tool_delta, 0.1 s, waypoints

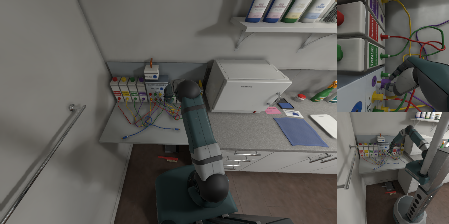R -31 698 766, -51 48 71, 49 84 -21, 4, tips 18 33 124, 16 59 125, 7 46 62. Base. Head -10 49. Camera 1660, 0 76 65, 100 0 0

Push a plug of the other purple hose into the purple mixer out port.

R505499501500500500496t500512497i502488496m500500500 B500500500 E499500
